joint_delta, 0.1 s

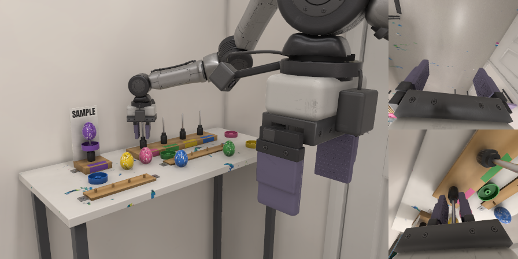R joints -5 38 19 65 38 -77 -93, 307 -645 73, 0 0 -100, -89 46 0, 25. L joints 38 51 -58 115 -123 92 -18, 422 253 262, 1 -1 -100, -96 -29 -1, 94. Torso joints 634. Base. Camera 665 493 396, -43 -87 -25, -90 44 0

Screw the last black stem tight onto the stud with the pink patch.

R501500499497498500502483 B500500500
